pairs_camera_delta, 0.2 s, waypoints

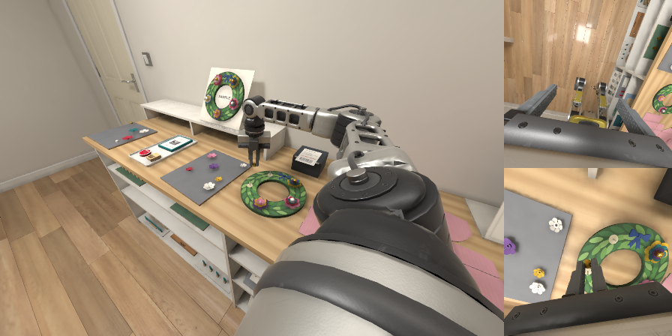R 9 -22 661, 0 82 58, 100 4 -6, 13. L -349 31 46, 0 82 58, 56 -48 68, 110. Base. Head -56 35. Camera 446, 0 -82 -57

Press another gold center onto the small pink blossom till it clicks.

R: position x=+6 y=+25 z=-37 rotation rx=-0.3 ry=+0.0 rz=+0.1 grip=-12 | base forward=+0 left=+0 turn_left=+0.0 | head pan=+0.1 tilt=+0.0
